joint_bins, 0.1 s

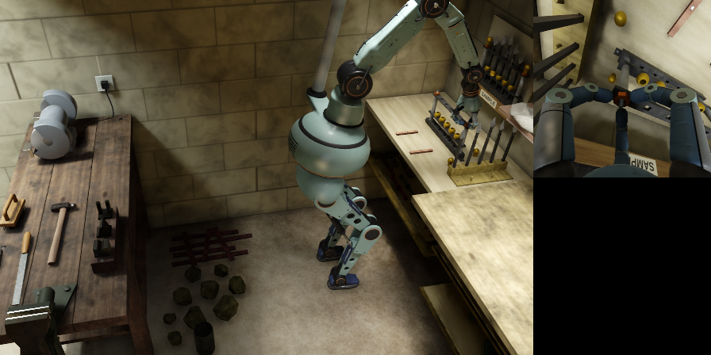R joints 8 24 115 8 21 -103, 462 -66 860, 19 0 -98, 4 100 1, 27, tips 0 -23 132, 18 10 132, -18 10 132. Torso joints 242. Base. Camera -709 -1612 1963, 16 77 -62, 98 -20 0

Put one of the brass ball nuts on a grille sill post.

128 128 128 128 128 128 61 128 128 128 128 128 128 128 128 128 128 128 128 128
